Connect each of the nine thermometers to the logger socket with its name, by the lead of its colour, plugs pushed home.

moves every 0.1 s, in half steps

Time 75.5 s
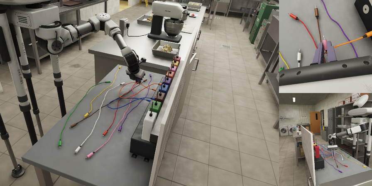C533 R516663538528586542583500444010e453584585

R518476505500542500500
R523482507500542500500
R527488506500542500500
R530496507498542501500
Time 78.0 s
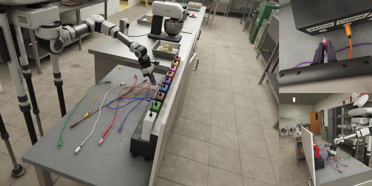C533 R543666540547587484467500406010e441590596

R510500497500498500500
R513500494
R511500496500498500500
R511500496
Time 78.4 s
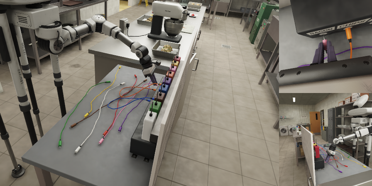C533 R545666539547587484468500405010e443591595

R511500496
R513500496
R515500495
R519500494
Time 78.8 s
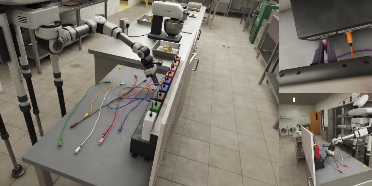C533 R547666538547587484468500405010e445591594

R520500496
R518500496
hold
hold
R508500499
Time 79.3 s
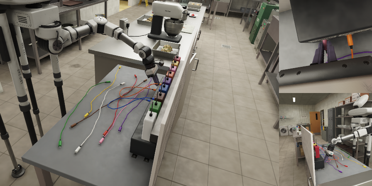C533 R549666538546587484468500405010e446592593

R504500501
R503500501
R501500502499500498513
hold
hold
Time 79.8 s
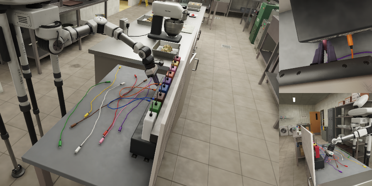C533 R549666538547587484468500405010e446592593

hold
hold
hold
R497498499
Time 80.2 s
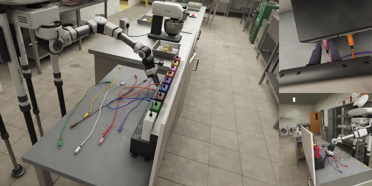C533 R549666538547587484468500405023e446592593

R494492500
R490484501
R480470502
R469456495500502500500
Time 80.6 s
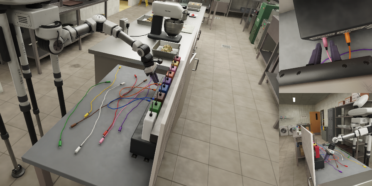C533 R546662538547587484468500405023e444590594

R451446480499512498500
R439444461499522498500
R432452444500532500500
R431460430500536500500
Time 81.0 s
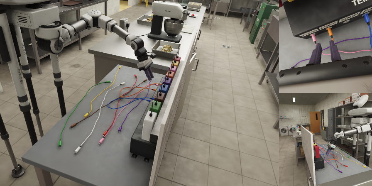C533 R533652530545586477453500412023e437583597

R432470419498538501500
R434476414497540499500
R438482411497540499500
R439486408497540499500
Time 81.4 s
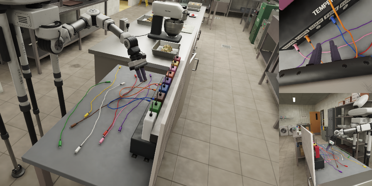C533 R520647513538585465431500427023e435582598

R440492406498540501500
R442496405498540501500
R442500405498538501500
R444500405498538501500
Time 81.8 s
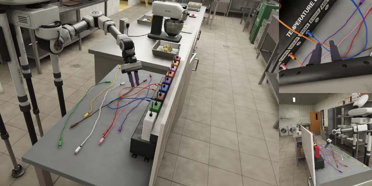C533 R510646496528585456416500446023e440584595

R446502404498538501500
R448506403497540499500
R450510403497540499500
R450512403498538501500
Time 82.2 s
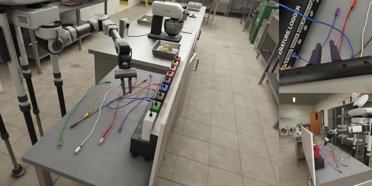C533 R497648475514584448404500474023e450587589

R452514402498538501500
R454516403498538501500
R454520403498540501500
R456522403498540501500
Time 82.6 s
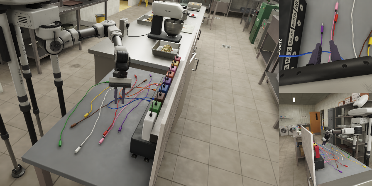C533 R488651455499584446400499501023e462592576

R458526402497538499500
R460528403497538499500
R461534405498538501500
R466538408498534501500
